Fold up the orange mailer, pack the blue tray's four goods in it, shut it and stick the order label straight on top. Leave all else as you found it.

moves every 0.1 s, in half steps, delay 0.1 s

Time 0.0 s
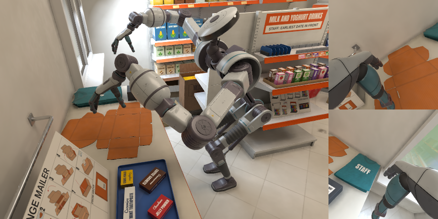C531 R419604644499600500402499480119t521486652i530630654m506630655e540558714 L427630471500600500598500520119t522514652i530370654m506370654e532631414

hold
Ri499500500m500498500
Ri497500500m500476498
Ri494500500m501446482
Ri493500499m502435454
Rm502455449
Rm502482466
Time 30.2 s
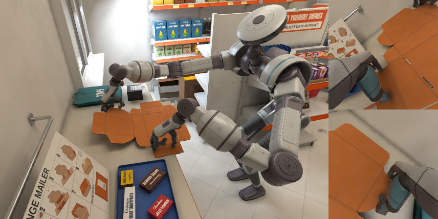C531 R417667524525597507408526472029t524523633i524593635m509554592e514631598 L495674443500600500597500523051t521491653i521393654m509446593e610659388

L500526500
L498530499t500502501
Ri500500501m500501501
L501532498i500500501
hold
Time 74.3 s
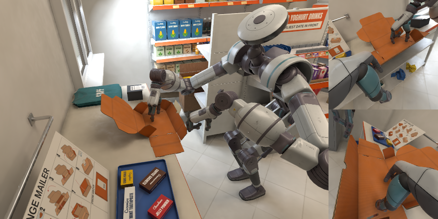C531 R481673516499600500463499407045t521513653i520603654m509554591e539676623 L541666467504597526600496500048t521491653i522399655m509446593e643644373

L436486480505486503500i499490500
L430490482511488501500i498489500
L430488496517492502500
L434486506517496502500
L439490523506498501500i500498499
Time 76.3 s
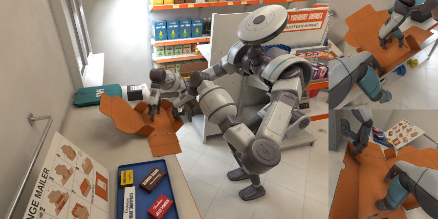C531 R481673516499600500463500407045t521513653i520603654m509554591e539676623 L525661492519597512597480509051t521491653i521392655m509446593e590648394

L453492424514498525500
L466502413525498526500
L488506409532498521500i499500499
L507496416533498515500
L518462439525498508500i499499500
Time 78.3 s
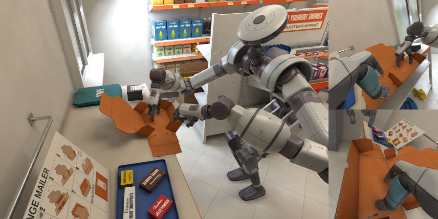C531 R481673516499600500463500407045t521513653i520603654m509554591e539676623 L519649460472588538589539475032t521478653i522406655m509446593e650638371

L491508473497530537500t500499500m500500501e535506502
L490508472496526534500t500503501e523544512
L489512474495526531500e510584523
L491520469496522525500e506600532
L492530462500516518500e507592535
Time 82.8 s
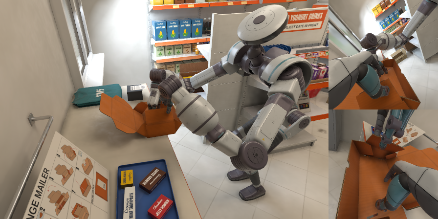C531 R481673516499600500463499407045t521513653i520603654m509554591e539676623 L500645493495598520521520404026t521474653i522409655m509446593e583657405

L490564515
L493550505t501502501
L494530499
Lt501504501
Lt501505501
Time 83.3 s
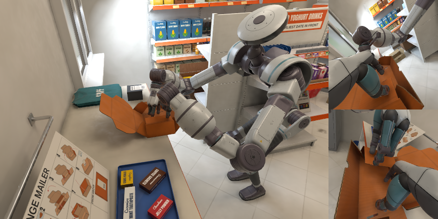C531 R481673516499600500463499407045t521513653i520603654m509554591e539676623 L499656497495598519520520404024t522472653i522409655m509446593e584663407

L496494495
L496474491t501506501
L497458487t501506501
L497454485e492472489
L498452474505500503500t500502500e505476482
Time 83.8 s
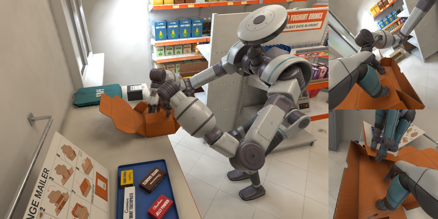C531 R481673516499600500463500407045t521513653i520603654m509554591e539676623 L499651496495598520521520404029t522477654i522409655m509446593e583660407

L500448457512500508500t500500499
L502444440517500511500t500499499
L502444436519500512500t500498499
L498460452513502509500t499497500
hold
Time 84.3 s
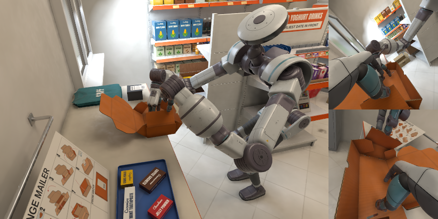C531 R481673516499600500463500407045t521513653i520603654m509554591e539676623 L501636485488595529519531407030t522478653i522409655m509446593e587657401

hold
L493506501t500499500
Lt500499500
hold
R499542502
R503514504501500498500t501497501i501503501 L496504469509500505500
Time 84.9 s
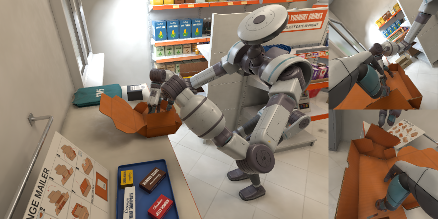C531 R481673516499600500463500407045t521513653i520603654m509554591e539676623 L501633483486594532517534407028t522476653i522409655m509446593e588657400

R509474505t501486501i501514501m500500501 L499502428520502510500
R513434505501502498500t500475499i501519500 L502504395528502515500
R516400504t500479498i501519498m500500501 L507502391529502517500
R514392507501502498500t500487498i500512498m500500501 L506518400523502516500
R512396508501502498500 L503540411518504514500
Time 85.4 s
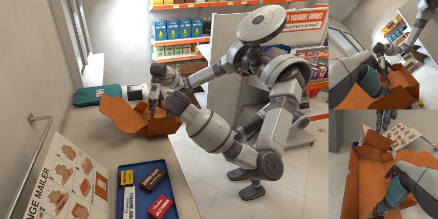C531 R483662517500600500462500407078t521491653i521624654m509554592e535672623 L500633466478586547512550414028t522476653i522409655m509446593e599664396

R500424518490512488500 L499558419516504513500e547536497
R486460531473522475500 L498562420516504513500
R474488545460532464500 L501546442512502508500
R469498552456536459500
R468502553454536458500 L499504497
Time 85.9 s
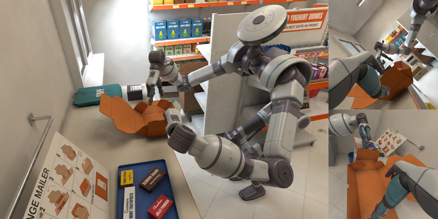C531 R483645522514598484450493414085t521486652i521629653m509554593e534669624 L501644446470574560504564423028t522476653i522409655m509446593e610673396

R470504554454536458500 L499500502
R472506551454538458500
R474508547454538458500
R476512533454538458500
R479514514454538458500
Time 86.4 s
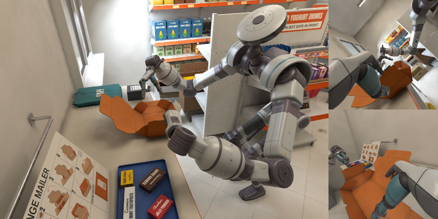C531 R476644533533573440421486440085t521486652i521629653m509554593e548685630 L501644446471575560503563423028t522476653i522409655m509446593e610672396

R480516499454538458500e566576460
R481516493456536459500
R485518490454536458500
R487518491455538461500
R493522483466528469500
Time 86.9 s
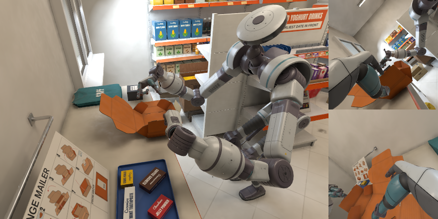C531 R471645533527530409404501472085t521486652i521629653m509554593e565703621 L501644446471575560504563423028t522476653i522409655m509446593e610672396

R501526476481516484500
R505534478492506494500
R507538490
R511528501
R518514505
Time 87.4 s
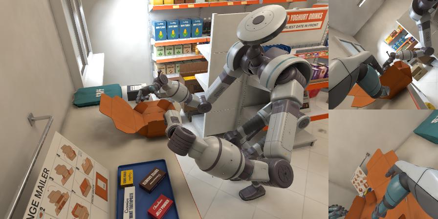C531 R470652528517511402402512484085t521486652i521629653m509554593e576712613 L501644446471575560504563423028t522476653i522409655m509446593e610672396

R522504505
R522502505
R522502505
R522502505e518508500
R516502504
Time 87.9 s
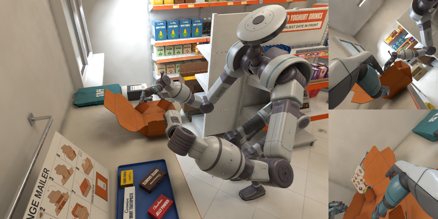C531 R476653529517511402402511484085t521486652i522629653m509554593e581714614 L501644446471575560504563423028t522476653i522409655m509446593e610673396

hold
Ri500502499
hold
hold
hold
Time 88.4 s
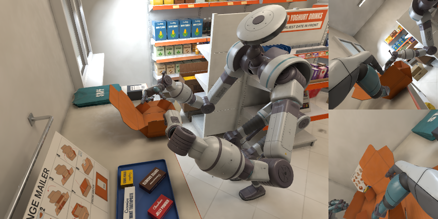C531 R478654530517511402402511484084t521486652i522627653m509554593e583715614 L501644446471575560504563423028t522476653i522409655m509446593e610672396

hold
Ri500505498
Ri500506498
L504498502
Ri500505498 L506498501
L504498500
hold
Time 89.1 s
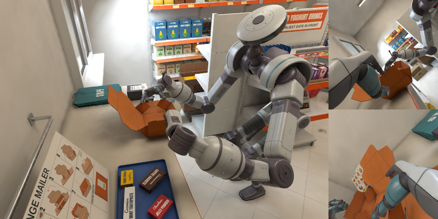C531 R478654530517511402402511484086t521486652i522632652m509554593e583715614 L501644446471575560504563423028t522476653i522409655m509446593e610673396

Ri499502499
hold
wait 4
Ri500502499
hold
hold
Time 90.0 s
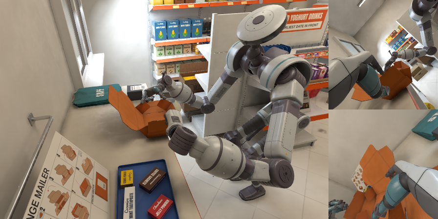C531 R478654530517511402402511484085t521486652i522629653m509554593e583715614 L501644446471575560504563423028t522476653i522409655m509446593e610673396

hold
hold
Ri499505498
hold
hold
Ri500504498
Ri500504498
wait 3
Ri500506497
Ri500506497
Ri500507497
hold
Ri499507496
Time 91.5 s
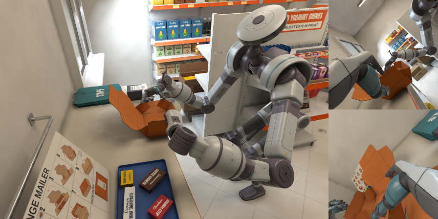C531 R478654530517511402402511484085t521486652i522629653m509554593e583715614 L501644446471575560504563423028t522476653i522409655m509446593e610673396

hold
Ri499507496
hold
R500504500498500504500t500503501i500498501
R501514498497502514500t500506502i500492503
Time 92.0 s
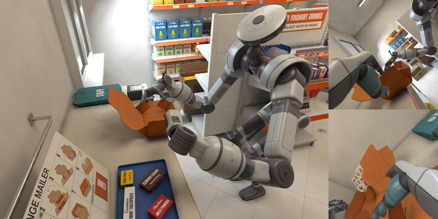C531 R478654530517511402402511484087t521486652i521632652m509554593e583715614 L501644446471575560504563423028t522476653i522409655m509446593e610673396

R501520498496502521500t500509501i500489502
R502522496495502518500t500510500i500489501
R501520498495500513500t499510500i499490500
R499520497t497509500i499491500
R499522497t494509500i498490500
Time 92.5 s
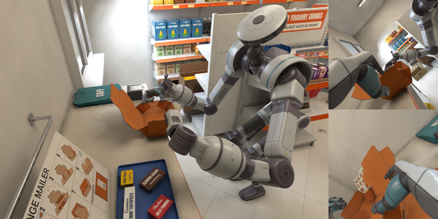C531 R478656530515510402401497485064t527500654i523616655m509554593e588717612 L502644446471575560503563423028t522476653i522409655m509446593e610672396

R499524497t493509499i498490499
R499524497t492508499i498490500
R499522497t491508499i498491500
R499522497t491508500i498491500
R499522497t491507500i499491500
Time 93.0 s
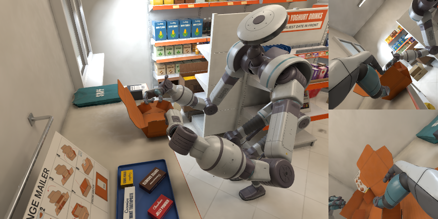C531 R478658530515511402401497484037t531519653i523598655m509554593e588718612 L502644446471575560503563423028t522476653i522409655m509446593e611673396

Rt491507500i499492500
R499520497t491507500i500492500
Rt492507500
R502518496t492502500i499496500
R502516496i499499500
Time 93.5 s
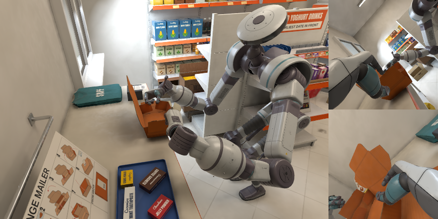C531 R478659530515511402401497484010t528537653i524581655m509554593e589718612 L502644446471575560503563423028t522476653i522409655m509446593e611673396

R501516498t494502499i500494499m500500498
Rt494506498i501492498m500499496
Rt494503499i500496499
R499512497t495498500i500502500m500500496
R499512497499500502500t495494501i499505501m500500496
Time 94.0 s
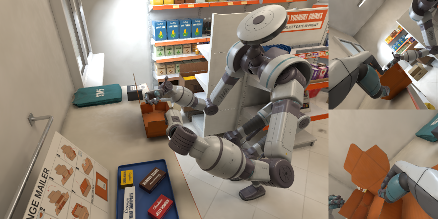C531 R478660530515511402401497484000t527547651i525570653m509554589e589718612 L501644446471575560503563423028t522476653i522409655m509446593e610673396

Rt495493502i499506502m500500496
R499512497499502502500t495492502i499506502m500501498
Rt495492502i499506502m500501500
R499512497497500501500m500500502
R499512497497500501500m500500503
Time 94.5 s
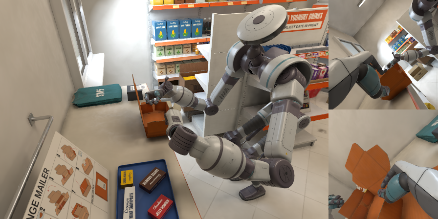C531 R478660530515511402401495485000t527545652i525573654m509555585e590718612 L502644446471575560503563423028t522476653i522409655m509446593e610673396

Ri499505501m500500503
Rt495494501m500500503
hold
Rt495493501
Rm500500501
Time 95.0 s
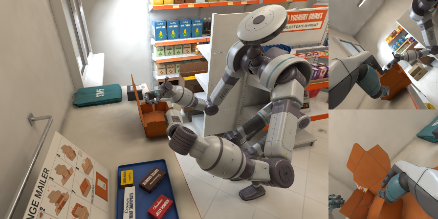C531 R478660530515511402401495484000t527544652i525574654m509554590e590718612 L502644446471575560503563423028t522476653i522409655m509446593e611673396

hold
Rm500500501
hold
hold
hold
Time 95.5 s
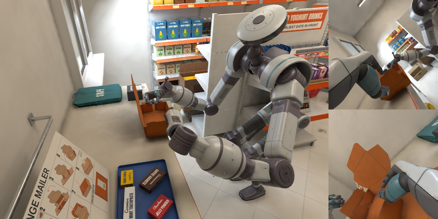C531 R478660530515511402401495484000t527544652i525574654m509554591e590718612 L502644446471575560503563423028t522476653i522409655m509446593e610673396

hold
hold
hold
hold
hold
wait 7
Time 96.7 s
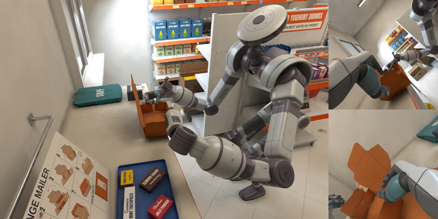C531 R478660530515511402401495484000t527543652i525574654m509554591e590718612 L502644446471575560503563423028t522476653i522409655m509446593e610673396

hold
hold
hold
hold
hold
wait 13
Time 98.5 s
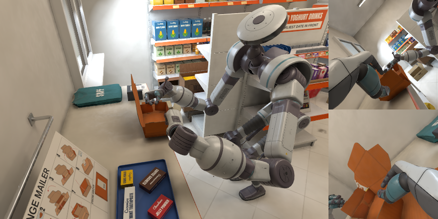C531 R478660530515511402401494484001t527543652i525574654m509554591e590718612 L502644446471575560503563423028t522476653i522409655m509446593e610673396

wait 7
R498514499t495497501i499502501
R499518497499500497500t495500500i499498500
R499520497500500496500t495504499i500494498m500500498
R499520497499502493500t495505498i500494498m500500496
R501522498500502491500t495500500i500501500
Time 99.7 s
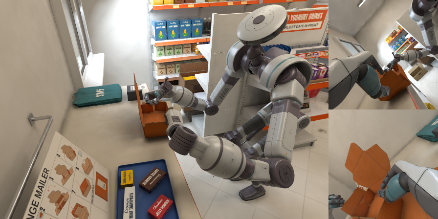C531 R478661530515511402401496484000t527547651i525568653m509554590e590718612 L502644446471575560503563423028t522476653i522409655m509446593e610673396

R501522498500500491500t495497501i499505502m500500496
R499524497502500492500t495495502i499506502m500500496
Ri498506502
Rt494494501i498507502m500500501
R497522496i498508502m500500503
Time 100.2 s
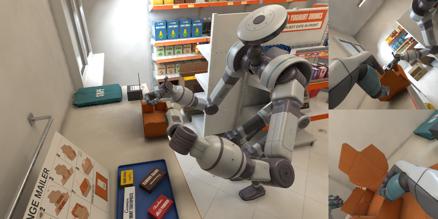C531 R478661530516511402401501484000t528549652i526566653m509554584e590718613 L502644446471575560503563423028t522476653i522409655m509446593e611673396

R497522496497500496500t493494501m500500503
Rt493493501m500500503
Rm500500503
Ri498509502
Rm500500502
hold
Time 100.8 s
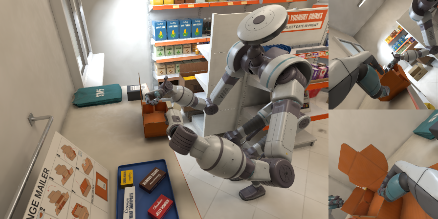C531 R478661530516511402401502484000t528548652i526566653m509554590e589718613 L502644446471575560503563423028t522476653i522409655m509446593e610673396

hold
hold
Rm500500501
hold
hold
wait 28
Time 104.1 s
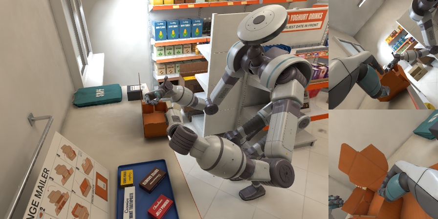C531 R478661530516511402401502484000t528548652i526566653m509554591e589718613 L502644446471575560503563423028t522476653i522409655m509446593e610673396

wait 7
R497522496500502496500
R497520496499502493500
R497518496499502493500
R496516495499500493500
R496516495499500493500
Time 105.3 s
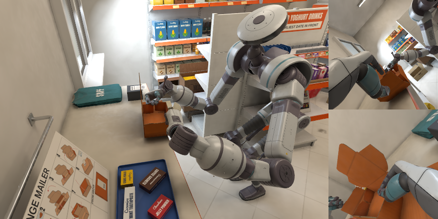C531 R479661530516511402401505485000t528547652i526566653m509554591e589718614 L502644446471575560503563423028t522476653i522409655m509446593e611673396

R497514496499500493500
hold
hold
hold
hold
L475528483502506501500
